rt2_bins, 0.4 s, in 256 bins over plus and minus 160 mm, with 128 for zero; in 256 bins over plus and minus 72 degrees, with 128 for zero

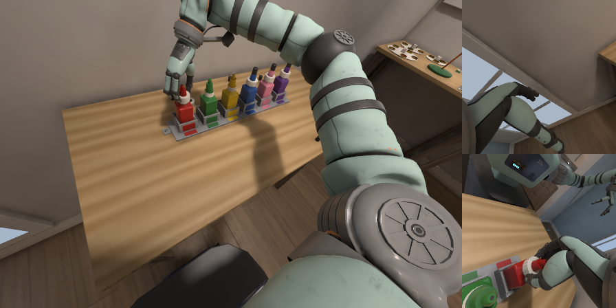R 564 -173 121, 0 -1 -100, -47 88 0, 28, tips 13 19 104, 18 61 105, 4 59 105. L 441 388 284, 0 0 -100, -95 -30 0, 81, tips 13 10 103, 18 -89 104, 3 -90 105. Base. Camera 217 -46 405, 38 -41 -83, -53 -83 17

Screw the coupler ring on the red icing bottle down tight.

0 128 128 128 128 128 48 212 128 128 128 128 128 128 128 128 128 128 128 128 128 128 128 0 128 128 128 128 128 128 128 128 128 128 128 128
